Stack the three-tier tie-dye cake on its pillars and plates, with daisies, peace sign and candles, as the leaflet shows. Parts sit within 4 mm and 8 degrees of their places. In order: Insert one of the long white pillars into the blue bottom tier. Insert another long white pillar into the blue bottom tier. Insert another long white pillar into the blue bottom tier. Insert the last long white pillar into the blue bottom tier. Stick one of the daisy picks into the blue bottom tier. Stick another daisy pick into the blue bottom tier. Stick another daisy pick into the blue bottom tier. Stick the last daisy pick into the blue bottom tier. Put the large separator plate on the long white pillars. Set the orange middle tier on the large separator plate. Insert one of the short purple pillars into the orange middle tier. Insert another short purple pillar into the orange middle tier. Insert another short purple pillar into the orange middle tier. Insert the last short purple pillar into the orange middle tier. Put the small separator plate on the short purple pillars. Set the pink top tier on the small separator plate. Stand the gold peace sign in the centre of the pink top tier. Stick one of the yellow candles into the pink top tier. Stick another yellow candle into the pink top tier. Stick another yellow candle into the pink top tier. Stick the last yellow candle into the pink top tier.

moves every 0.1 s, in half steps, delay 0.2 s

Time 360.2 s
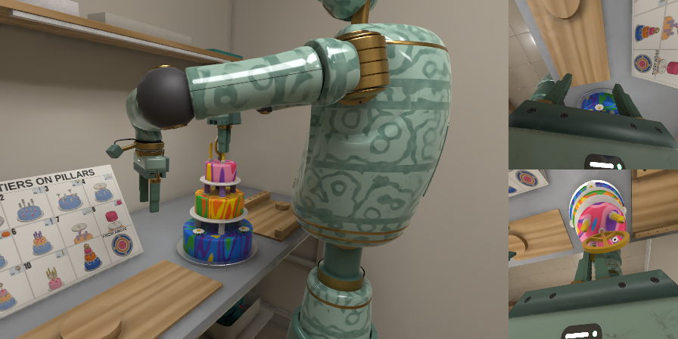C512 R478539490500600500551500586008e510500552 L439569440499600499444500583076e468501374

hold
hold
R502500500500500500516
hold
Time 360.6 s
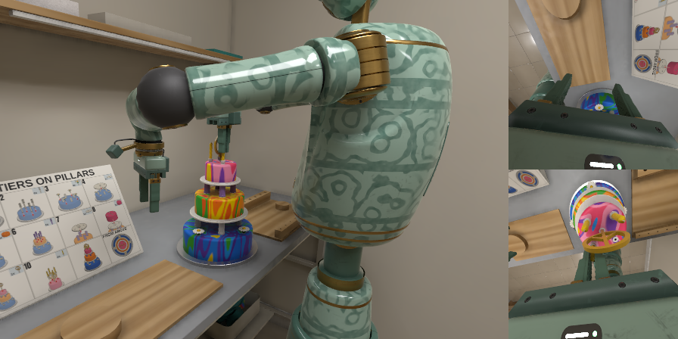C512 R478539490500600500551500586008e510499552 L439569440499600499444500583076e468500374

hold
hold
R500498500
R500490500
R500480500
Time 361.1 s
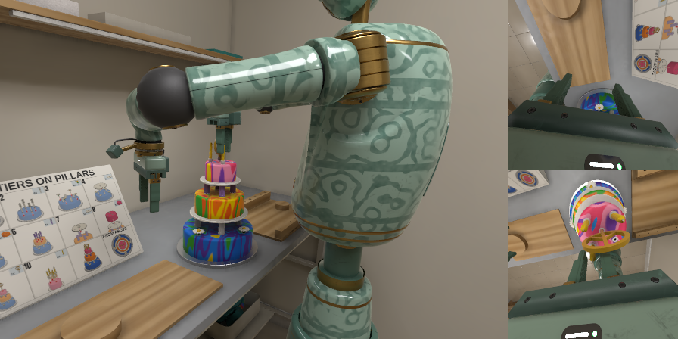C512 R479539490500600500551500586024e510499552 L439569440499600499444500583076e468500374

R502470500
R502464500
R512450509
R528436521
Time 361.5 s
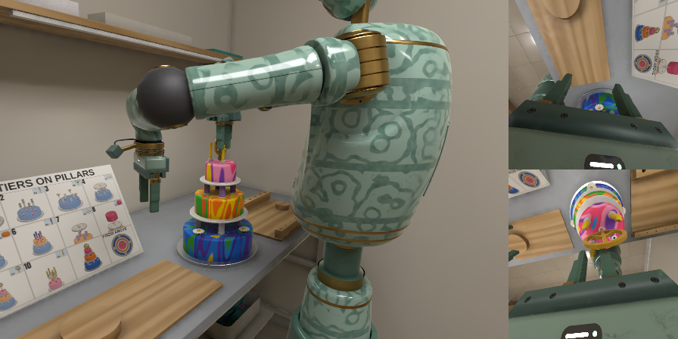C512 R478535490500600500551500586024e510496553 L439569440499600499444500583076e468500374

R545440545
R557456568
R555480586
R544502598
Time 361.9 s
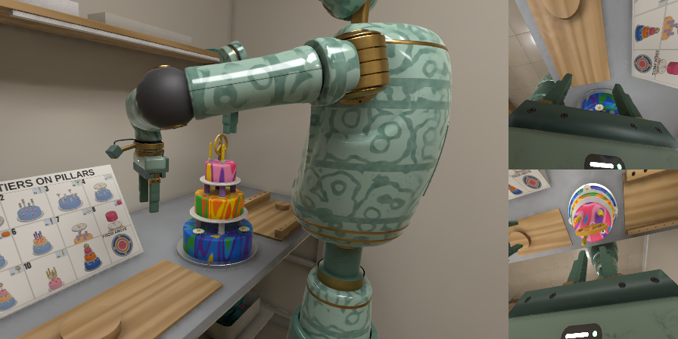C512 R484523495499600500551500586024e513485559 L439569440499600499444500583076e468500374

R533522599
R530536599
R530546595e592542547
R531552593
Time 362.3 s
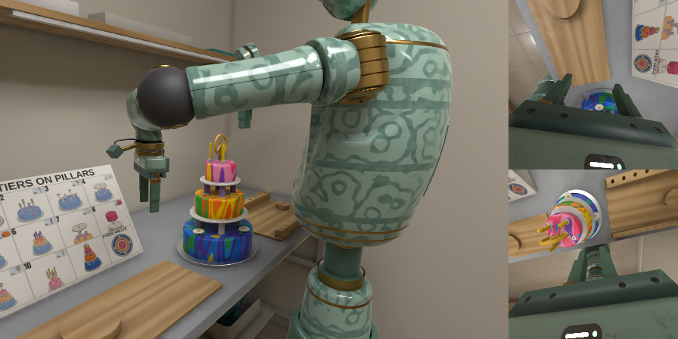C512 R494522515499600499551501586024e531484575 L439569440499600499444500583076e468500374

R534556587
R539560582
R544560577
R549562574
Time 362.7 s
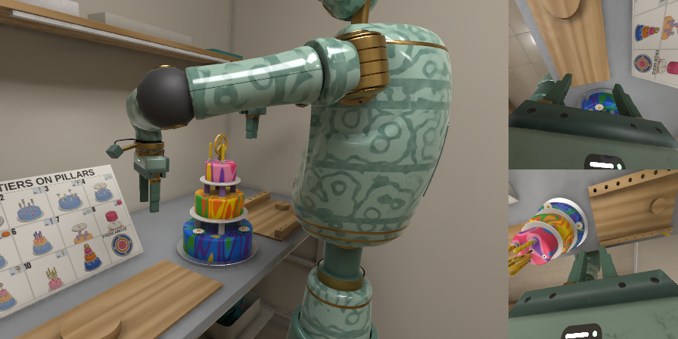C512 R501534535500600499551501586024e552492584 L439569440499600499444500583076e468501374

R554562569
R559562566
R562560563
R567560560
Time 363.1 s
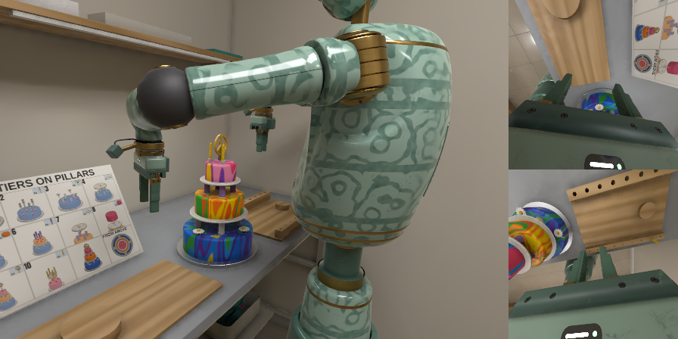C512 R511548551500600500551500586024e574492587 L439569440499600499444500583076e468501374

R570560556
R572558555
R575558551
R577558550
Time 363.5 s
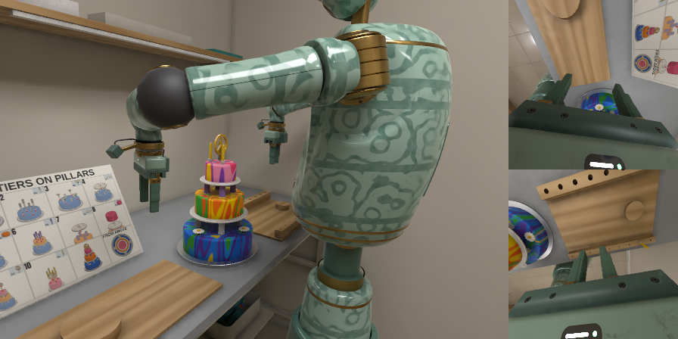C512 R525561565500600500552500586024e590483585 L439569440499600499444500583076e468501374

R580556546
R580554544
R583554543500500500500
R583554541
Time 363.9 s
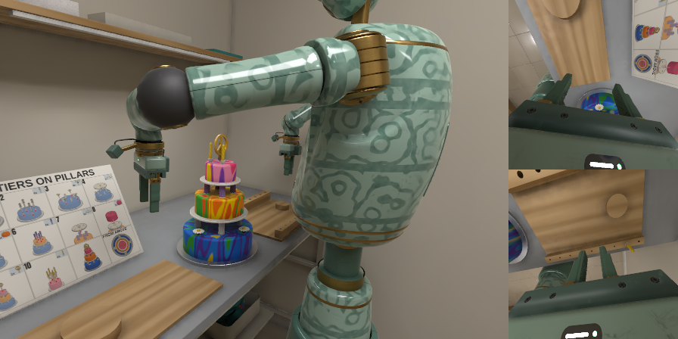C512 R542574576500600500552500586024e598475582 L439569440499600499444500583076e468501374

R582552536
R579548534500500500500
R562538526
R544528516
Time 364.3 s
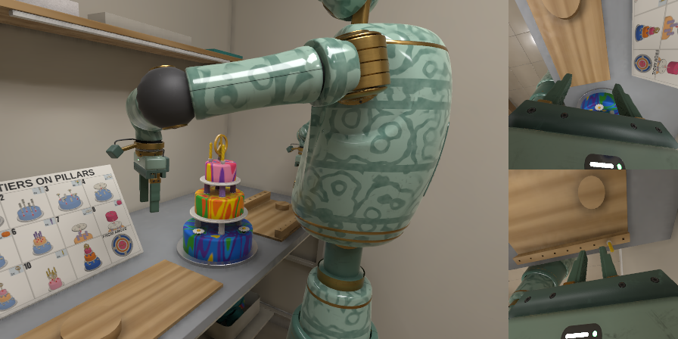C512 R560587585500600500552500586024e601472581 L439569440499600499444500583076e468501374

R523516507
hold
hold
hold
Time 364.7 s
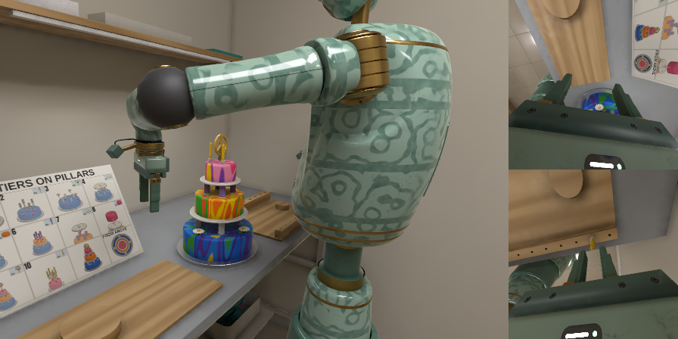C512 R570593589500600500552500586024e600473581 L439569440499600499444500583076e468501374

hold
hold
R498498500
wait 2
R500510498
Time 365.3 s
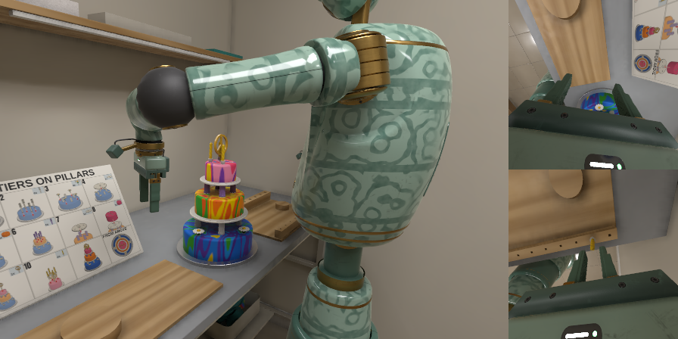C512 R570593589500600500552500586024e600473581 L439569440499600499444500583076e468501374

R500522498
R498532498
R498536498
R500532498
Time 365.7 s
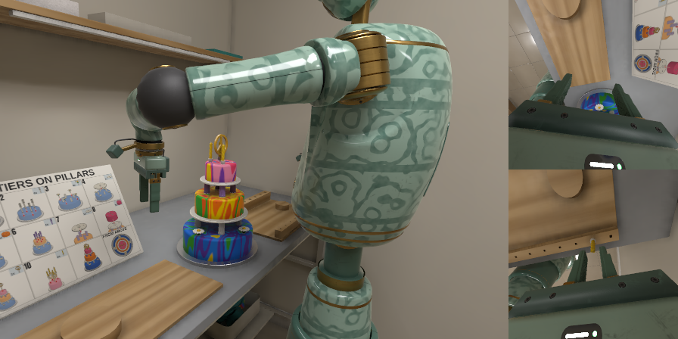C512 R570596589500600500552500586024e599475582 L439569440499600499444500583076e468501374

R500522498
R500510500
hold
hold
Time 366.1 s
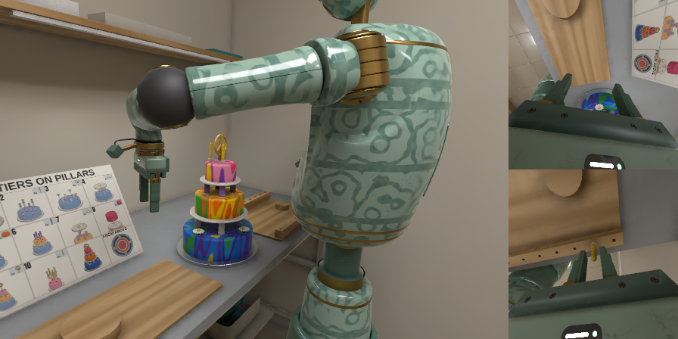C512 R570603589500600500552500586024e596481584 L439569440499600499444500583076e468501374

hold
hold
R502500500
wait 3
R502498500500500500476
hold
hold
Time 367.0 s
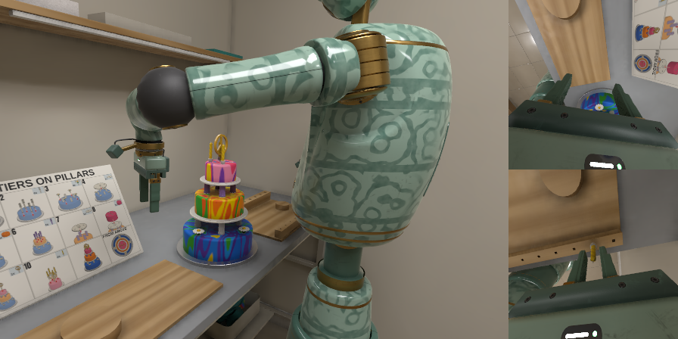C512 R570603589500600500552500586024e596481584 L439569440499600499444500583076e468501374

hold
R500490500
R500472500
R500454500
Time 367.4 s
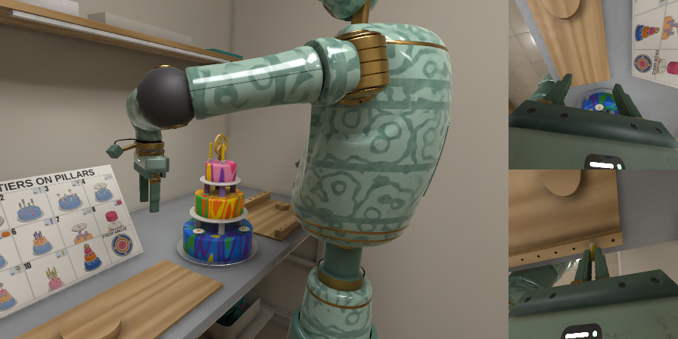C512 R570602589500600500552500586008e596481584 L439569440499600499444500583076e468501374

R498442500e532458485
R493432496e531454482
R484422490e531448478
R469420483e523454480
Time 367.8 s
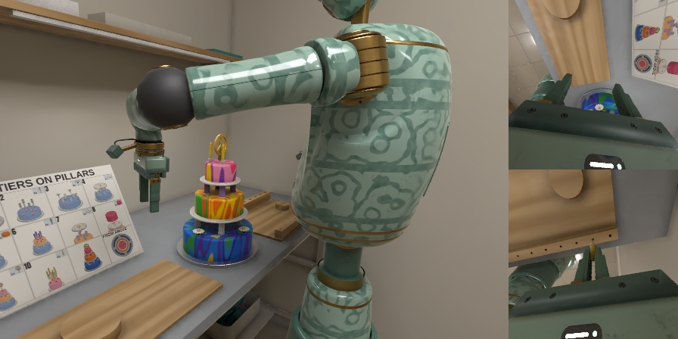C512 R570592589500600501552500586008e600474581 L439569440499600499444500583076e468501374

R450424475
R435428467
R428436464
R422442462
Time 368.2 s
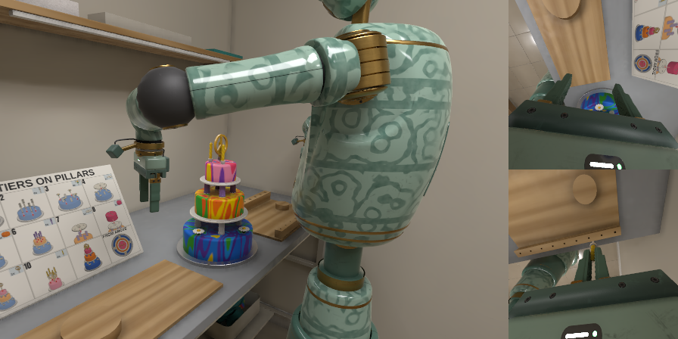C512 R562575585500600500552500586008e605464577 L439569440499600499444500583076e468500374

R418446462
R416450461
R415454459
R415456459
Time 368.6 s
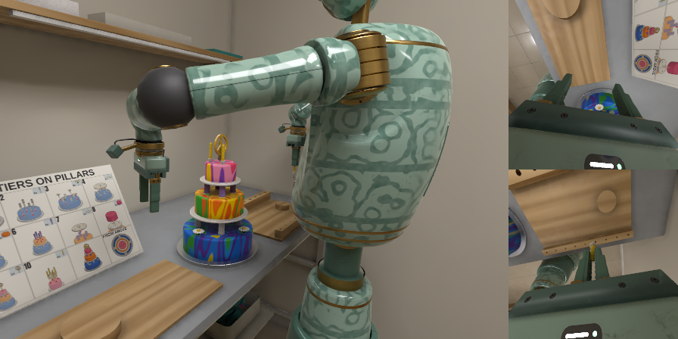C512 R545562577500600500552500586008e603464578 L439569440499600499444500583076e468500374

R415458459
R414460454
R415462449
R422464438
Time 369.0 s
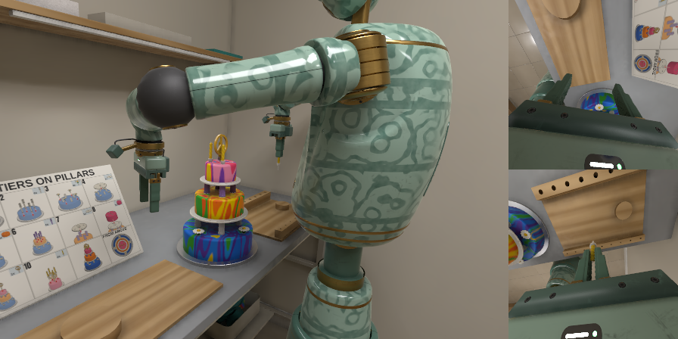C512 R527552568500600500551500586008e595474583 L439569440499600499444500583076e468500374

R434466426
R445466416
R452468410
R459472407
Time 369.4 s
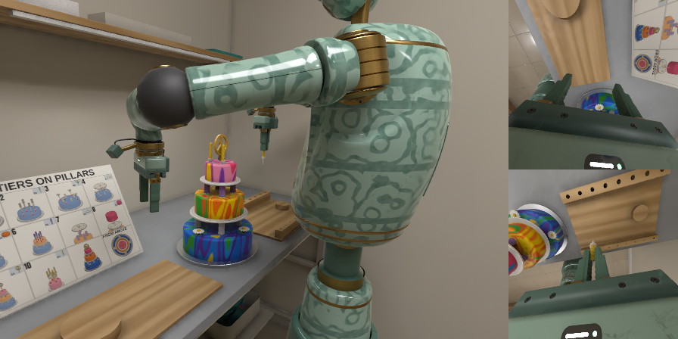C512 R511545554500600500551500586008e578494586 L439569440499600499444500583076e468500374

R461472406
R461472407
R459472409
R459474409
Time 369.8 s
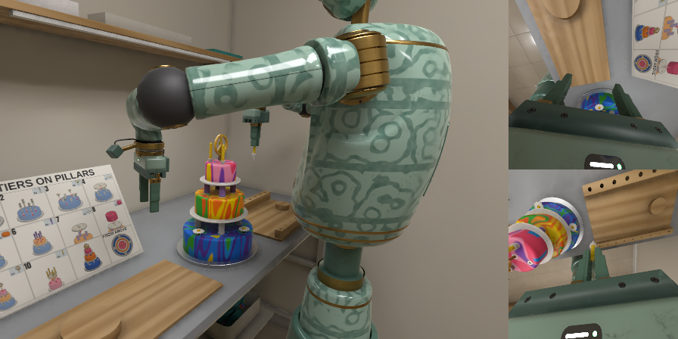C512 R502538534500600500551500586008e555502583 L439569440499600499444500583076e468500374

R459474409
R456476412
R457478417
R464484431
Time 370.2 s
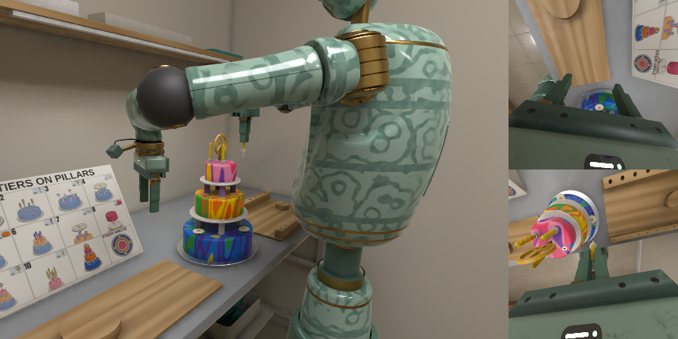C512 R492533514501600500551499586008e532498574 L439569440499600499444500583076e468500374

R474492451
R486498472
R494500489
hold
